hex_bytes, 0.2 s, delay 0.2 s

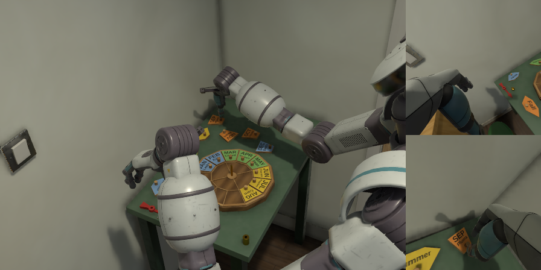R -11 1141 1617, -1 100 -1, -9 1 100, 10, tips 21 37 153, 23 80 155, 9 54 93. L -203 891 906, 0 100 0, 87 0 -50, 119, tips 21 14 152, 30 -130 154, 6 -130 154. Base. Camera 1205, -5 62 79, 100 8 0

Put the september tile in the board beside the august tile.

800800800800800800EB3800800800800800800800800800800800800800800800000800800800800800800800800800800800800
